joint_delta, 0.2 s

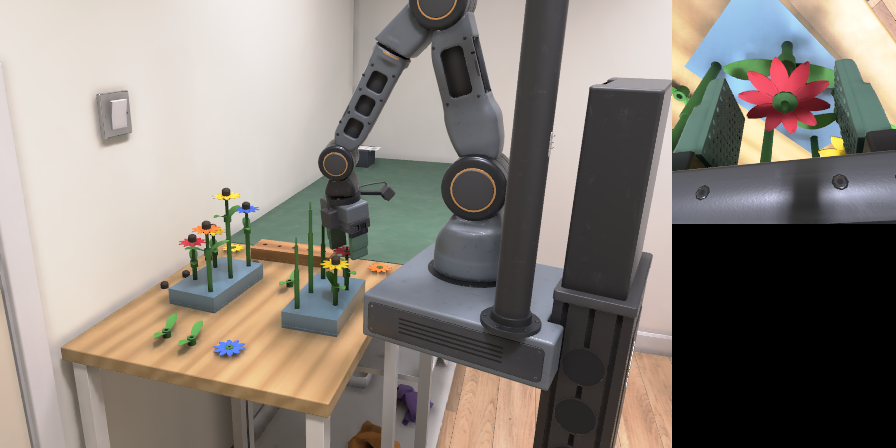R joints -9 9 144 -13 32 132, 316 17 132, -5 -13 -99, -93 38 0, 62. Torso joints 534. Base. Camera -246 964 544, 50 -81 -31, -85 -53 1

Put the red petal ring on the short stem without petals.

R500500500500500500506 B500500500
